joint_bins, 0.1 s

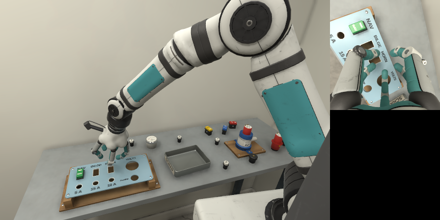R joints -50 25 107 -1 26 118, 450 466 106, 24 28 -93, 41 -90 -16, 50, tips 0 -33 146, 31 -10 147, 19 27 146, -20 26 146, -31 -10 146. Torso joints 665. Base. Camera -136 349 590, 88 -15 -46, -15 -99 2

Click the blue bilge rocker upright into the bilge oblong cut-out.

137 120 142 130 113 98 80 128 128 128 128 128 128 128 128 128 128 128 128 128 128 128 128 128 128 128
